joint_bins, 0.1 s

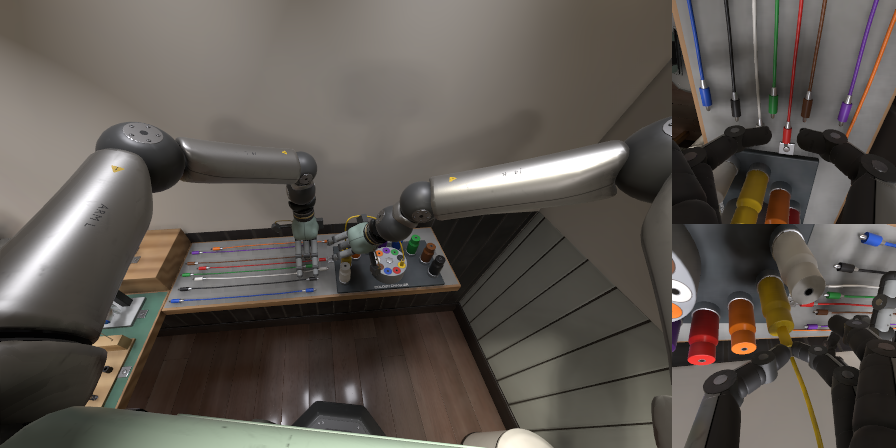R joints 107 24 -124 111 -33 -15 55, 560 3 975, 38 39 -84, -48 86 18, 0, tips 0 -3 141, 23 50 150, 0 13 148, -23 53 150. L joints 99 17 -122 77 -65 20 -20, 577 134 912, -10 -2 -99, 98 16 -10, 21, tips 0 20 129, 23 -102 129, 0 -18 131, -23 -103 129. Torso joints 786. Base. Camera 131 6 1514, 69 6 -72, 8 -100 0

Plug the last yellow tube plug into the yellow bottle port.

129 128 128 128 127 129 128 0 128 128 128 128 126 127 128 128 128 128 126 128 128 128 128 128 128 128 128 42 128 128 128 128 128 128 128 128 128 128 128 128 128 128 128 128
